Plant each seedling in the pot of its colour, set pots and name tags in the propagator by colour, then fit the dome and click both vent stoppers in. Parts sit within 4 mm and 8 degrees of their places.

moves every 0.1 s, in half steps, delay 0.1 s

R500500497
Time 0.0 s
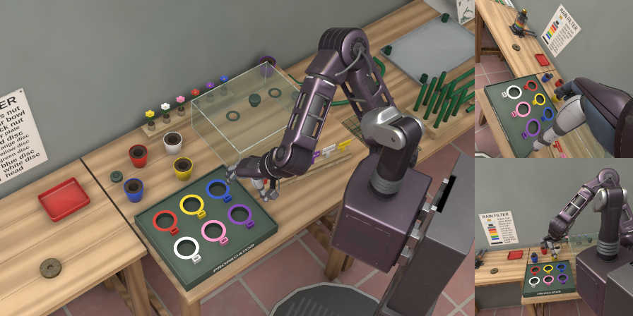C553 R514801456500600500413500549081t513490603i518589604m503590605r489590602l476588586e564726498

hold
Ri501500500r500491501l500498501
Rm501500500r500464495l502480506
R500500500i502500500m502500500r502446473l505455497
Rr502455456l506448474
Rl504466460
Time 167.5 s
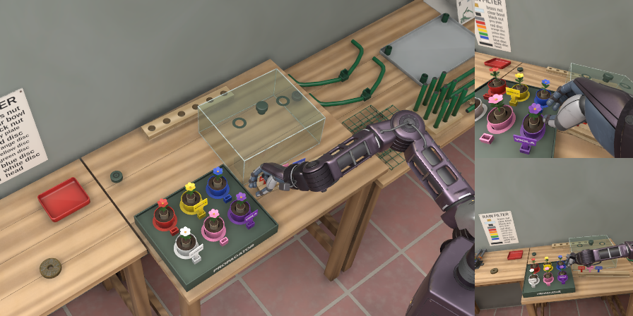C553 R528837487451586484455491589015t512526605i520553605m505553605r492534556l482533550e623798505

R606522608505504491500
R605520606503506492500
R599518601505506494500
R592518594505506494500
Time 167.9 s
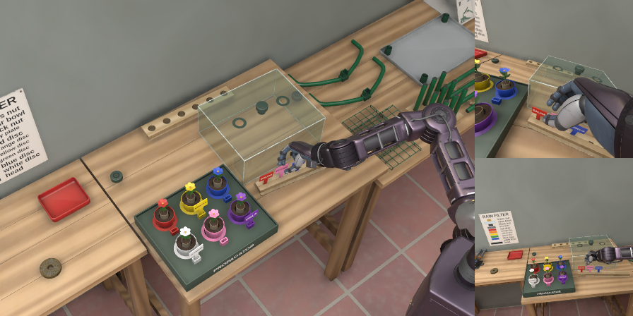C553 R548841508455588488458490590015t512526605i520553605m505553605r492534556l482533550e646802511

R571520572
R546522545502502497500
R521516522
hold
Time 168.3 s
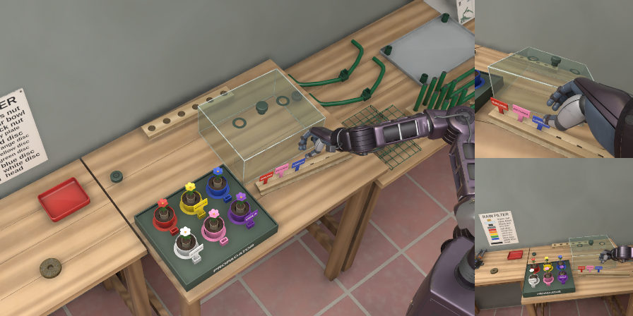C553 R560846521457590491459489591015t512526605i520553605m505553605r492534556l482533550e657805512

hold
hold
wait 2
R498498496
hold
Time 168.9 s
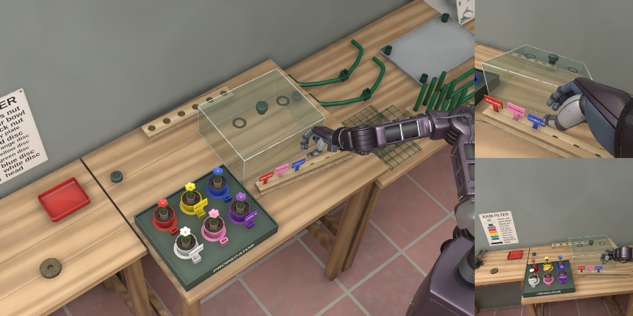C553 R561846522457590491459489591015t512526605i520553605m505553605r492534556l482533550e657806512

hold
hold
R497524498
R491548498
R484564495501500498500
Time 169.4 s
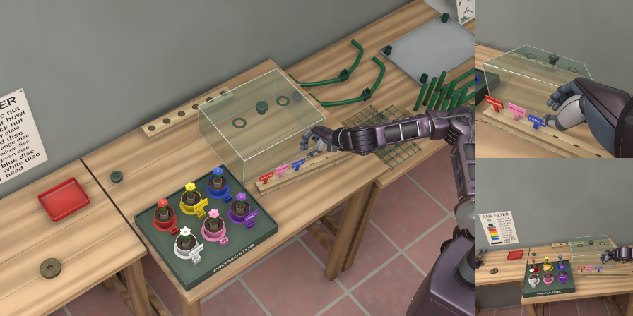C553 R560848521457590491459489591015t512526605i520553605m505553605r492534556l482533550e656807512

R479556494
R485536493
hold
hold
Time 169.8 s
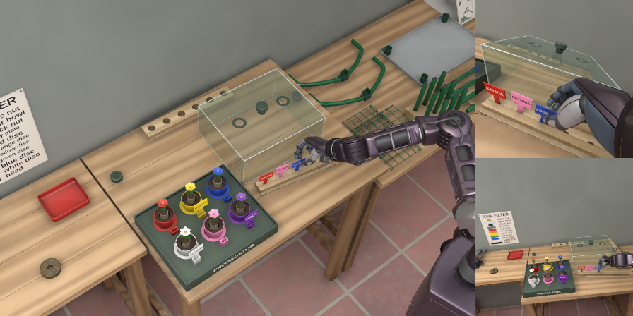C553 R557858521458590492459489591015t512526605i520553605m505553605r492534556l482533550e652810512

hold
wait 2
Rt500506500i500496500m500495500
hold
Rt500506500i500496500m500495500
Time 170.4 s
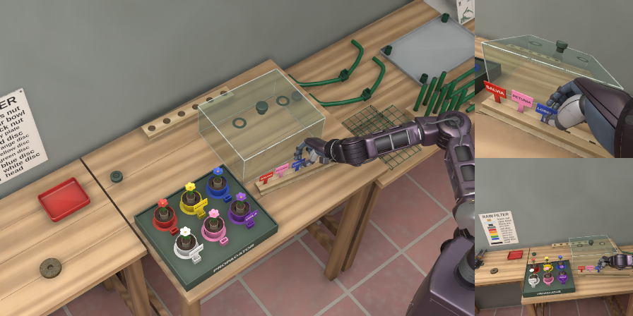C553 R557858521457590492459489591008t512529605i520551605m505550605r492534556l482533550e652810512

Rt500506500i500495500m500495500
Rt500505500m500495500
Rt500505500i500495500m500495500
R498490499t500501500i500495500m500499500
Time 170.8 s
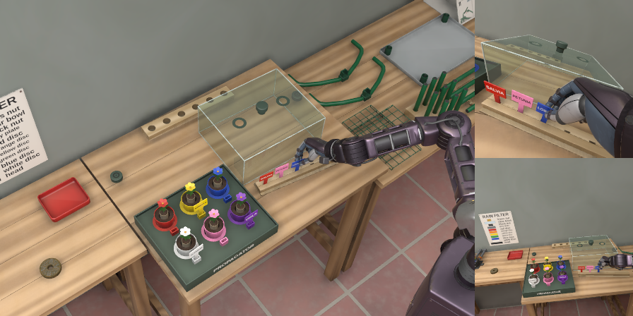C553 R557858521457590492459489591000t513534605i520546606m505546606r492534556l482533550e652810512

R498472499t500506498i499498499m500498498e506482499
R498454499t501511496i499497498m500496497r500500498l500500498e504472498
R500440497t501513495m499495497l501500498
R490428490t501511496i499496499m499494498r500500497
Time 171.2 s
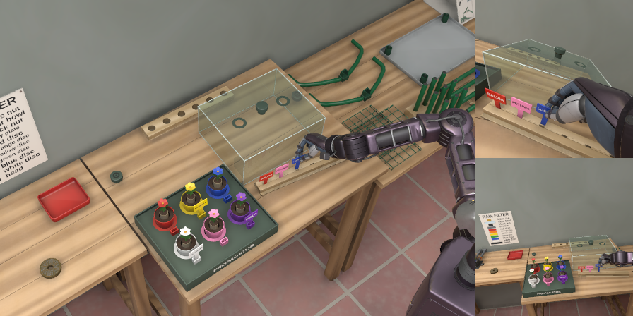C553 R557851521457590492459489591000t513535605i520546605m506546605r492534554l482533548e653806512

R472414481500498500500l501500498
R441418465498494499500i498495498r500500498
R410434450498490499500r500500498l500500498
R388462439498490499500
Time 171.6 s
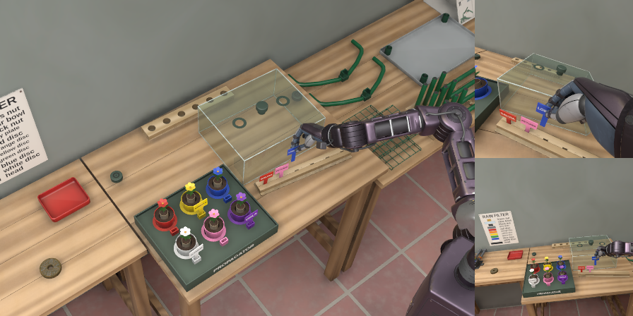C553 R548836516458590490456490589000t512535605i520546605m505545606r492534552l483533546e643799510

R379486431498490499500r500500498l500500498
R377506430498490499500
R377520430498488499500r500500498l500501498e381502454
R380524433497488500500
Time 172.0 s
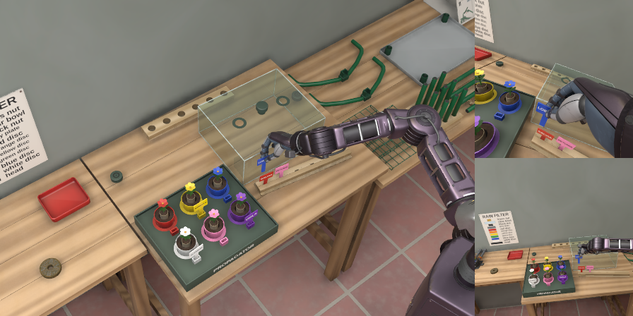C553 R524836503460591485450492586000t512535605i519546605m505545606r492533550l482533545e620798503

R388526436497490500500
R411528449499492502500r500501498l500501499
R443530466500494500500
R471526482
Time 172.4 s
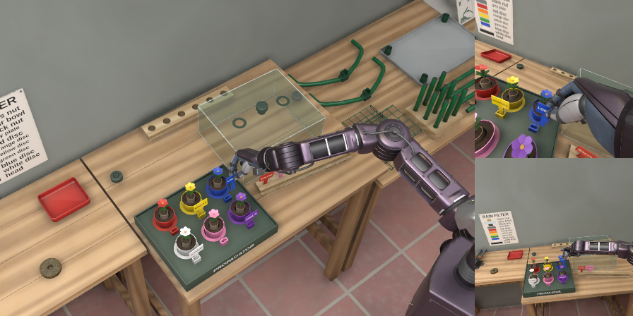C553 R506841493462591482445493583000t512535605i519546605m505545606r492534548l482535543e604801493

hold
R497504498
Rr500501499
hold
R501502498502500501500
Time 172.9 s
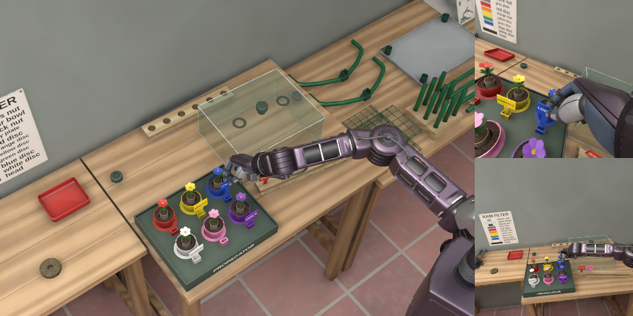C553 R505843492462591482444493583000t512535605i519546605m505545606r492535547l482535543e602802492

R502508497505494504500
R504518495509490505500
R504526495508490503500
R502530497
